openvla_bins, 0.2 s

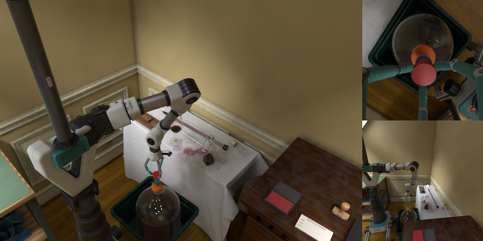R -146 316 1680, -1 78 63, -53 53 -66, 38, tips 0 -23 199, 23 14 199, -22 14 199. Base. Camera 1992, 2 -77 -64

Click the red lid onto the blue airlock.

128 132 131 128 128 128 34 128 128 128 128 128 128 128 128 128 128 128 128
